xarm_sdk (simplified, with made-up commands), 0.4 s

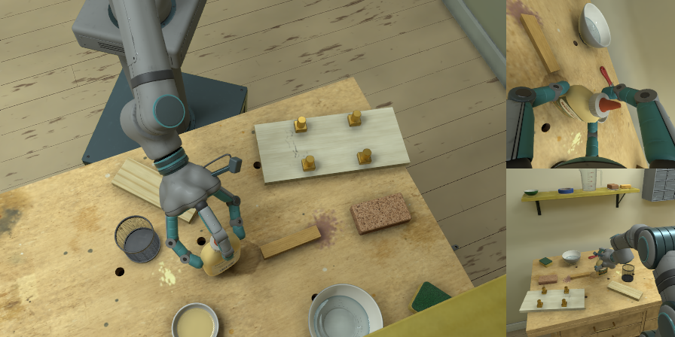R 399 -572 109, 62 -54 -57, -36 -84 41, 74, tips 0 -54 178, 29 17 174, -44 31 178. Camera 492 -785 1003, -8 40 -91, 97 25 2
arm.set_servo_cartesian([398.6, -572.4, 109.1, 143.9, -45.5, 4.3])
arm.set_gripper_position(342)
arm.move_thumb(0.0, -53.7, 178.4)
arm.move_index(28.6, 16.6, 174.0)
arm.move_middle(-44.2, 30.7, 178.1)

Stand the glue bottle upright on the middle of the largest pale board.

arm.set_servo_cartesian([398.7, -571.2, 113.5, 143.9, -45.5, 4.8])
arm.set_gripper_position(279)
arm.move_thumb(0.0, -37.7, 175.4)
arm.move_index(28.6, 17.6, 174.0)
arm.move_middle(-32.1, 9.9, 173.3)
